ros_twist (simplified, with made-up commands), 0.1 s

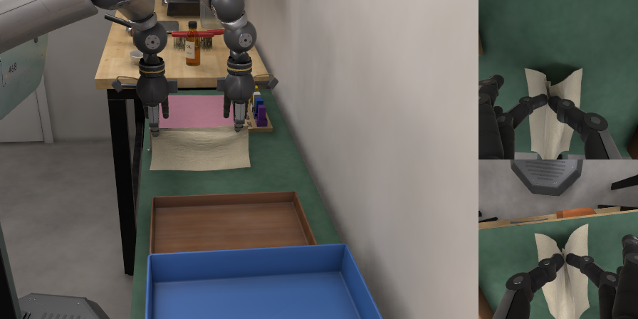R 388 106 89, 0 1 -100, -17 99 1, 1, tips 0 -1 144, 23 87 141, 0 17 146, -23 87 141. L 590 146 91, 1 0 -100, 18 -98 0, 0, tips 0 -4 142, 23 -78 145, 0 -21 145, -23 -84 143. Base. Camera 667 -1040 664, -5 87 -49, 100 8 3

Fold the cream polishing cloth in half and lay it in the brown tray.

right_twist: {linear: {x: 0.006, y: -0.004, z: 0.195}, angular: {x: 0.00, y: 0.00, z: 0.00}}
right_gripper: {position: 0.000}
right_thumb: {thumb_x: 0.000, thumb_y: 0.000, thumb_z: 0.000}
right_index: {index_x: 0.000, index_y: 0.000, index_z: 0.000}
right_middle: {middle_x: 0.000, middle_y: 0.000, middle_z: 0.000}
right_ring: {ring_x: 0.000, ring_y: 0.000, ring_z: 0.000}
left_twist: {linear: {x: 0.005, y: -0.003, z: 0.203}, angular: {x: 0.00, y: 0.00, z: 0.00}}
left_gripper: {position: 0.000}
left_thumb: {thumb_x: 0.000, thumb_y: 0.000, thumb_z: 0.000}
left_index: {index_x: 0.000, index_y: 0.000, index_z: 0.000}
left_middle: {middle_x: 0.000, middle_y: 0.000, middle_z: 0.000}
left_ring: {ring_x: 0.000, ring_y: 0.016, ring_z: 0.010}
cmd_vel: {linear: {x: 0.000, y: 0.000}, angular: {z: 0.00}}
